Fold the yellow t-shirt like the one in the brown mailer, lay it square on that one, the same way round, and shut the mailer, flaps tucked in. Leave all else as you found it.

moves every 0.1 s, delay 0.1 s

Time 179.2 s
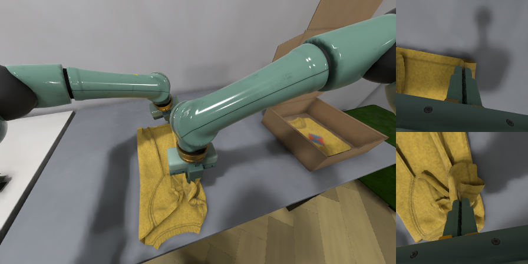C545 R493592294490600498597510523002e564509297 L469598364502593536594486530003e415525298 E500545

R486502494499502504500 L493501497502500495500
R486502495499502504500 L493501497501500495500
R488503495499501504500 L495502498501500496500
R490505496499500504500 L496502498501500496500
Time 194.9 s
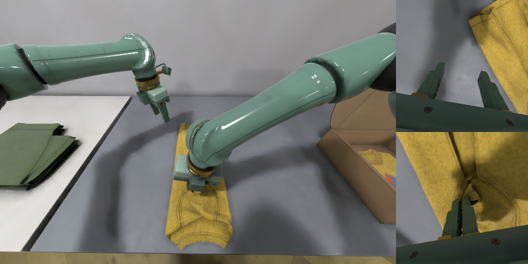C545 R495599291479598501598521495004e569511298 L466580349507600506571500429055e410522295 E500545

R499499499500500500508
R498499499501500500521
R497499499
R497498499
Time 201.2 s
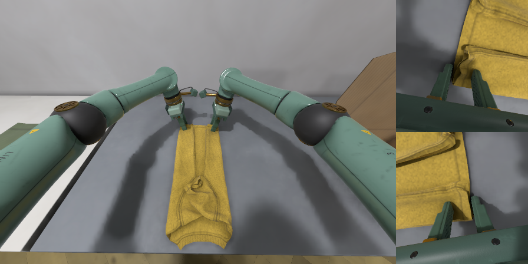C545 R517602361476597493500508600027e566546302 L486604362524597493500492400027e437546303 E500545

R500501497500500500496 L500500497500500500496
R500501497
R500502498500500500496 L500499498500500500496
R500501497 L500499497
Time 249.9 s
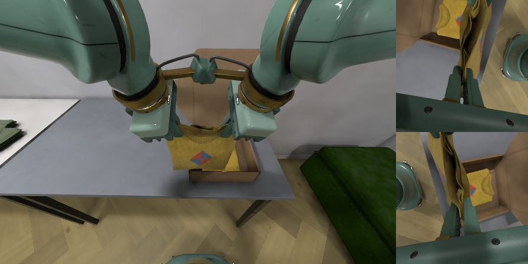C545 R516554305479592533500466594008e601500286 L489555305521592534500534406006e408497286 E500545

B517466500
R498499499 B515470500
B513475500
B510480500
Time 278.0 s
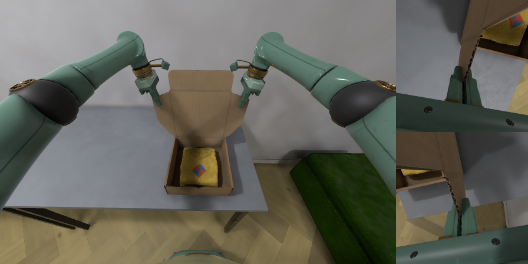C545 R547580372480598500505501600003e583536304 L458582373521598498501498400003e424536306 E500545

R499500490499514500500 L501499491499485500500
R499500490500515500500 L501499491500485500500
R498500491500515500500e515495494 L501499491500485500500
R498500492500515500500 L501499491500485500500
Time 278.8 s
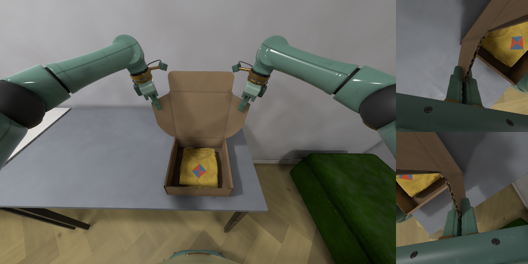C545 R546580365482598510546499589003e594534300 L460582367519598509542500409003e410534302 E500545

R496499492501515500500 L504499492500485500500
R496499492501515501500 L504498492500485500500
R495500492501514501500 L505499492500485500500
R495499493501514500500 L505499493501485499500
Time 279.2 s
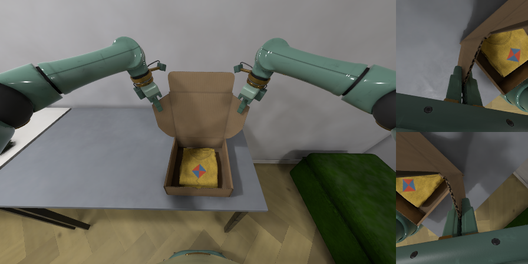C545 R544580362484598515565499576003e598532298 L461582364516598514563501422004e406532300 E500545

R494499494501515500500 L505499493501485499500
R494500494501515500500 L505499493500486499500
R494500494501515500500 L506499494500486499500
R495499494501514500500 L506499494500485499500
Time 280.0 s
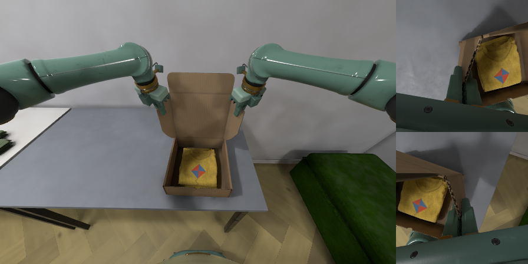C545 R540580358491597522590498544003e598528297 L465583359510597522588502453003e405528299 E500545

R493500496501515500500 L506499496500485499500
R494500497502514500500 L507499496501485499500
R494500497502514500500 L507499496501485499500
R493499497502514500500 L507499496501486499500
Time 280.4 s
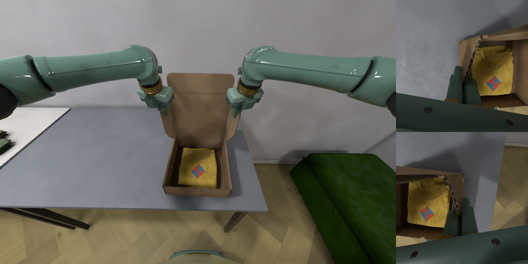C545 R537581356495597525598499521003e596526298 L468583358505597525597501476003e407526299 E500545

R493500497502515500500 L507499497501486499500
R493499498502515500500e491489503 L507499497501486499500
R493499498502514501500 L507499497500486498500
R493499498502514501500 L507499498500486498500e509490502
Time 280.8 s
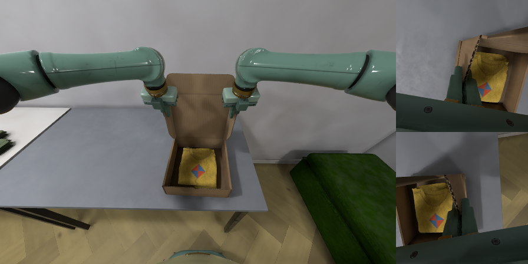C545 R534581355500596527600501500003e593522299 L470583356501596526600500496003e410523300 E500545

R493499499501514500500 L507499498501485499500
R493499499501513500500 L507499498501486499500
R496500499501508500500 L505500498501492499500
R498499500501503500500
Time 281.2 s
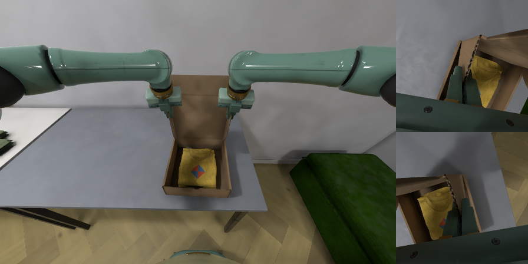C545 R532582355503596527599502484003e590520300 L472584356497596527599499512003e414520301 E500545

hold
hold
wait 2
R499500495503500499500 L500500495503500500500
R499502490506500499500 L500502490506500499500
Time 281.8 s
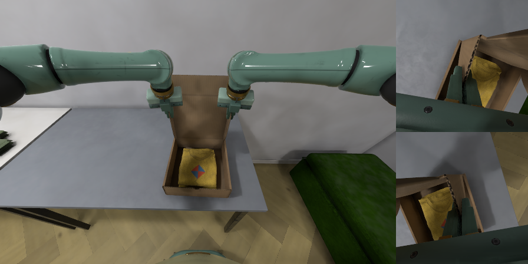C545 R532582355503596528599502484003e590520299 L472584356497596528599499513003e413520301 E500545

R499503487508499499500 L500503487507501499500
R499503487507499499500 L500504487507501500500
R499504488507500499500 L500505488507500500500
R499504489507500499500 L500505487507500499500
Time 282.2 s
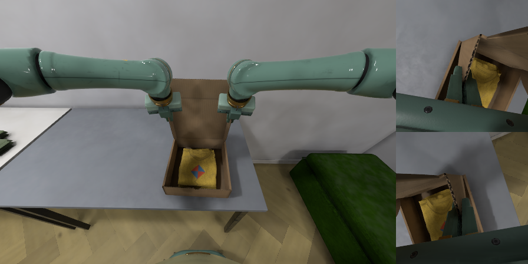C545 R532584349504592540599503484003e594519298 L472586351497592539599497513003e409520299 E500545

R499504488506499499500 L499505487506501499500
R499505488506499499500 L500506488506501500500
R499505489507500499500 L500507488507500500500
R499506489507500499500 L500507488507500499500
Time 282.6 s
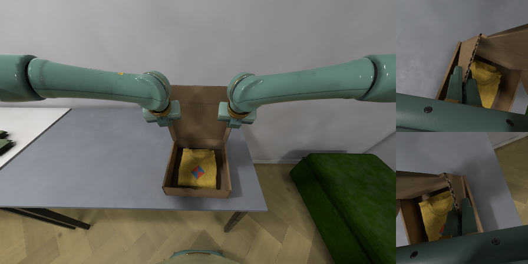C545 R532586345504588548599503484003e596520297 L472588347498588547599496512003e406520298 E500545

R499506489506499499500 L500508488506500499500
R499506489506499499500 L500508489506500500500
R499506489507500500500 L500508489506501500500
R498506489507500500500 L500508489507501500500
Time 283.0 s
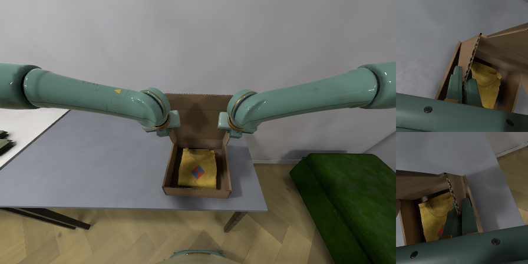C545 R532588341505582557599504485003e596521297 L472590342498583556599494512003e405522298 E500545

R498507490507499499500 L499509489507500500500
R498507490506499499500 L500509490507500500500
R498507490507499500500 L500510490506500500500
R498507490507499500500 L500510490506500500500
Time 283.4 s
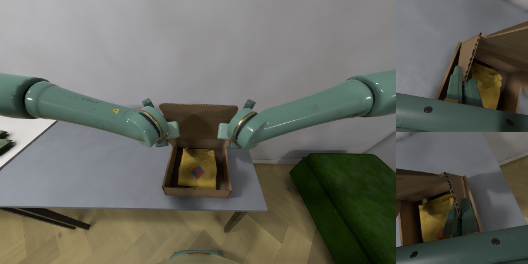C545 R532592336506575566599506485003e595523298 L472594337499575566599492511003e405525298 E500545

R498508490507499500500e492504505 L499511490507501500500e503508503
R498507491506499500500e493504504 L500510491506501500500
R498504495504499500500 L500506495504500500500
L501503499501500500500
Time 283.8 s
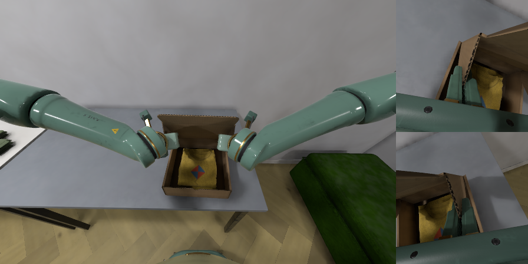C545 R532596333506569572599506486003e592525300 L471598334500570572599490510003e406528299 E500545

hold
L500501500
hold
R499498502 L500501502 B499500500
R499498504 L500500504 B497500500
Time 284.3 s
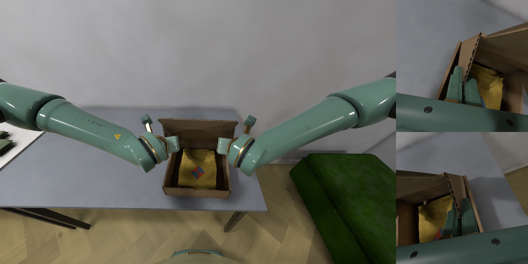C545 R531596333506569572599506486003e592526300 L471598334500570572599490510003e406528300 E500545

R499498506 L500500506 B495500500
R498499508 L500501508 B493500500
R498499509 L500501510 B491500500
R499499511 L500500512 B489500500
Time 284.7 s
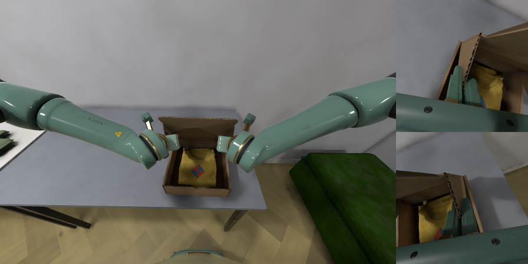C545 R531596335506569572599506486003e592526300 L471599336500570572599490510003e406529299 E500545

R499499513 L500500513 B487500500
R499499514 L500500514 B486500500
R499499515 L501500515 B485500501
R499499516 L500500516 B484500501
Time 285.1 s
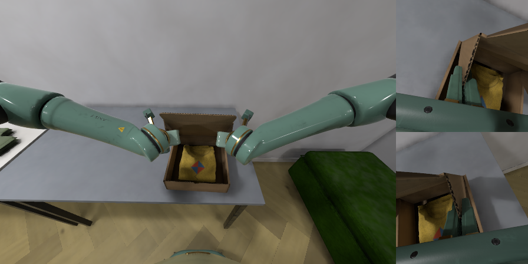C545 R531596341506569572599506486003e593527300 L471599343500570571599491509003e406529300 E500545

R498499516 L500500516 B484500500
R498499516 L500499515 B484500500
R499499517 L500499516e505499502 B484500500
R499499516 L501499515e505498502 B484500500
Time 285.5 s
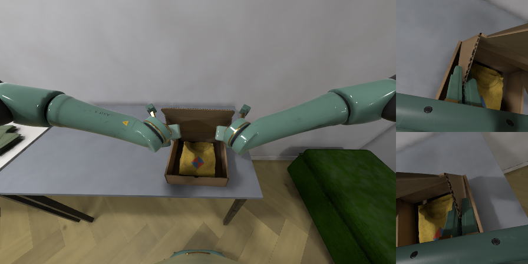C545 R531596347506569572599506486003e593528299 L471599349500570571599491510003e406529299 E500545

R499499515 L501499515e505499502 B485500500
R499499514 L501499514 B486500500
R499499512 L500499512 B487500500
R499499511 L500499511 B488500500
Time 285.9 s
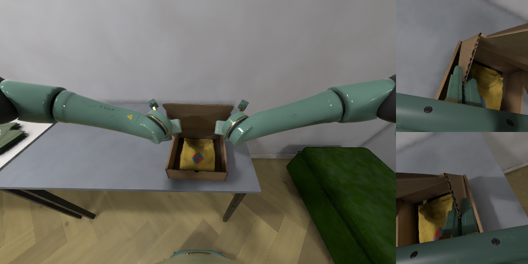C545 R531596354506569572599506486003e592529300 L471598355500570571599491509003e407529300 E500545

R499499509500500500500e497498501 L500499509 B490500500
R499499507 L501499507 B493500501
R499499505 L501499505 B495500501
R499499504 B497500500
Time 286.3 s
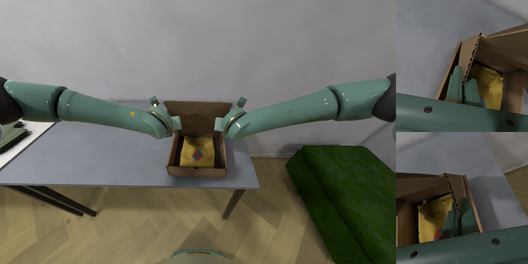C545 R531596357506569572599506486003e591528301 L471599359500570571599491509003e408530301 E500545

hold
hold
R500500500500500500500 L500500500500500500500
R500500499 L500500499
R500504496503500500500 L500504496503500500500
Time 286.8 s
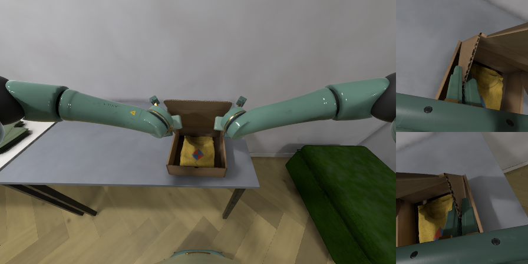C545 R531596357506569572599506486003e591528301 L471599359500570572599490510003e408530301 E500545

R500507493506500500500 L500508493506500500500
R499509492507500500500 L499510492507500500500
R499509492506500500500 L499510492506500500500
R499509492506500500500e501516502 L499510492506500500500
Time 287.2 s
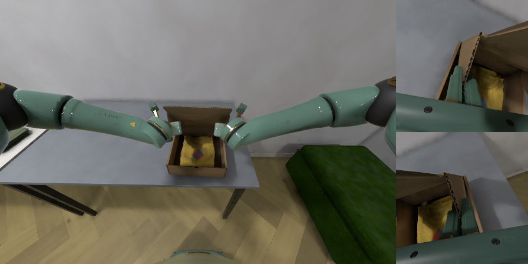C545 R531600354507562579599507486003e591533302 L471602356501562578599489508003e407535301 E500545

R499509492506499500500e503521501 L499511492506499500500
R499510492507499500500e504523500 L500511493507499500500
R499509493507500500500e501521499 L500510494507499500500e500518501
R498509493506500501500e501522499 L499511494506500500500e498523498
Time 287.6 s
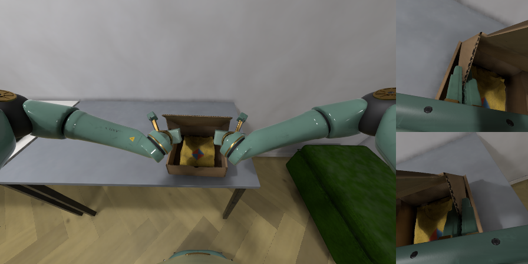C545 R531603351508553585599507486003e591540302 L471605352501554584599488507003e407540301 E500545

R498510493506499501500e502523498 L499511494506500500500e497525497
R499510493507499500500e502523497 L499512494507500500500e498525497
R499510493507499500500e501523496 L499512495507499500500e500525496
R499510494506499501500e501523495 L499512495506499500500e500524495
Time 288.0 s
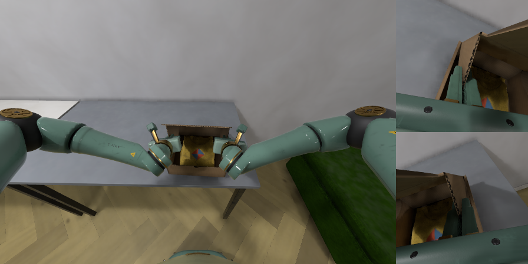C545 R531607348508544589599508487003e591550300 L471610350501545589599486506003e406551299 E500545

R498510494506499501500e501522495 L499512495506499500500e500524495
R499511494506499500500e500523495 L499512496507500500500e500524494
R499510494507499500500e500522494 L499512496507500500500e501523494
R499510494507499501500e500521493 L499512496506499500500e502522493
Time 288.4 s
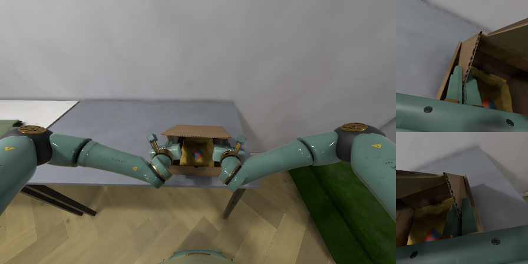C545 R531612346508535593599509488003e591560298 L471614348502535594599485504003e405560296 E500545

R498510495506499501500e500520493 L499513496506499500500e502522493
R499511495506499501500e499520493 L499513497506499500500e502522492
R499510495506499500500e499518493 L499512497506499500500e502520492
R499506496504499500500 L499508498
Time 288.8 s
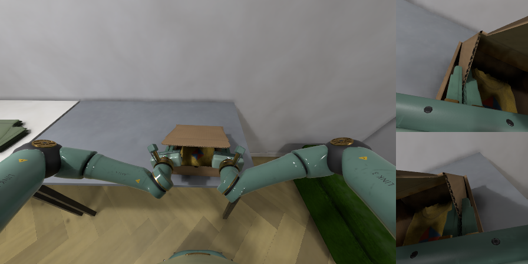C545 R531616345508526596599509489003e591569295 L471619346501527596599485503003e406569293 E500545

hold
hold
hold
R499499499500499501515
hold
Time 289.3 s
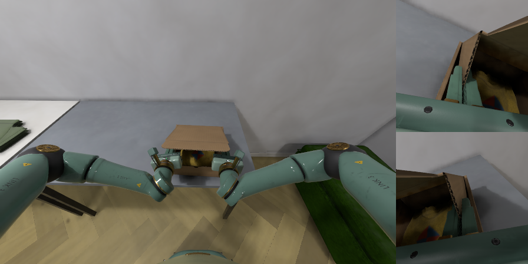C545 R531616344508526596599509489006e590570295 L471619346501526596599484503003e406570293 E500545

hold
R499498493e504505496
R498496485e507514489 L500500500500500500500
R498494479e509519485
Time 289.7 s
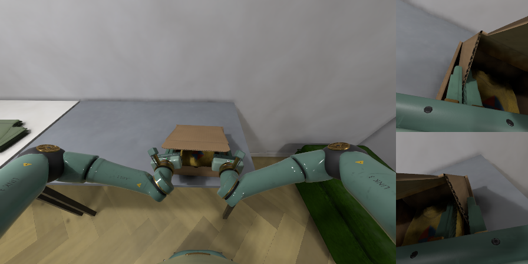C545 R531616341507526596599510490018e592572293 L471619346502527596599484502003e406570293 E500545

R499493478e508519484
R499494478e507520484
R500494480500500500505e506520483
R508496485e512513483
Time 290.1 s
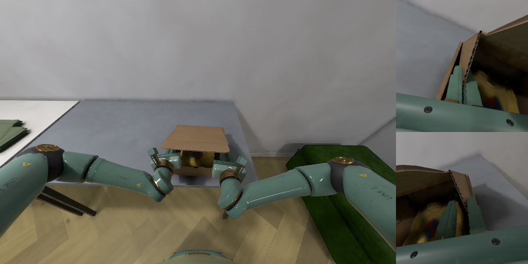C545 R530613333507526596599510490022e595580286 L471619346502526596599484502003e406569293 E500545

R519497491500500500504e520504482
R525499495e524495485
R527499496501500500504e523490489
R527499496e523487491
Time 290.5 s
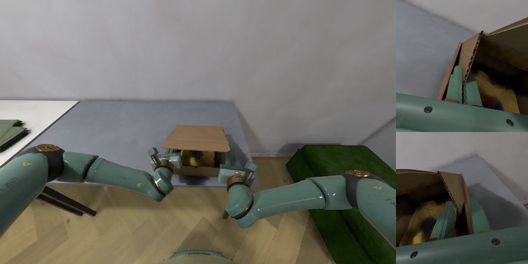C545 R539612330507526596599510490030e605579280 L471619347502526596599485502003e406569293 E500545

R527500496500500500503e522486490
R527499496e521485489
R526499496e520485489
R516497497503496497500
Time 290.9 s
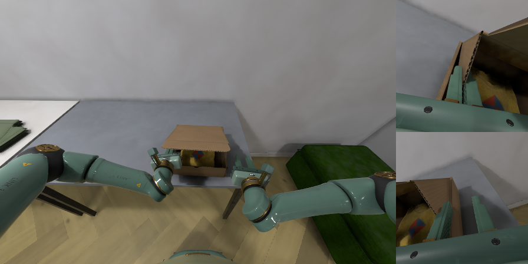C545 R550612328507526596599510490033e614573275 L471619346502526596599485502003e406569293 E500545

R504494499507491494500
R496492500509487492500
R494492500510486492503e508491496
R494492500510487492500e509493493
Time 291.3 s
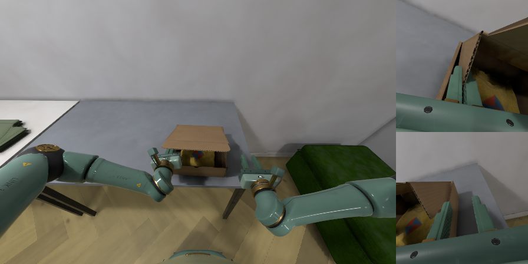C545 R551610328495516599600501505033e618568274 L471619346502526596599485502003e406569293 E500545

R495492499510487491500e509493492
R494492499510486491500e509492492
R494493499509486492500e510492491
R494492499509486492500e509492491
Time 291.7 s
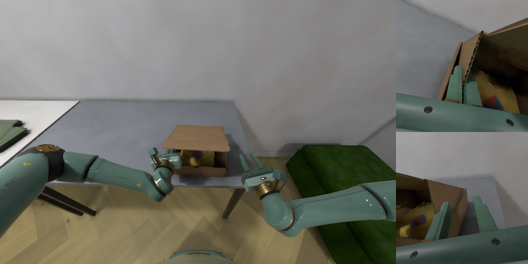C545 R548606328475503597596485525036e621565271 L471619347502526596599485502003e406570293 E500545

R495492498510487492500e510492491
R495493498510487492503e508493492
R494493498510486492500e508493492
R494493498510486491500e509492491
